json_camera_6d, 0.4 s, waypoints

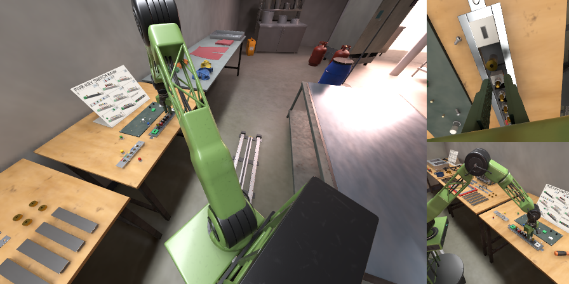R -336 -215 1068, -1 68 74, 95 23 -20, 22. Base. Camera 676, 0 -68 -74
{"arm": {"position": [-0.336, -0.215, 1.068], "rotation": [0.307, -0.698, 0.647, 0.952, 0.232, -0.201], "gripper": 0.022}, "base": [0.000, 0.000, 0.000]}

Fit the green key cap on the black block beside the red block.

{"arm": {"position": [-0.377, -0.206, 1.026], "rotation": [0.306, -0.698, 0.647, 0.952, 0.231, -0.201], "gripper": 0.022}, "base": [0.000, 0.000, 0.000]}
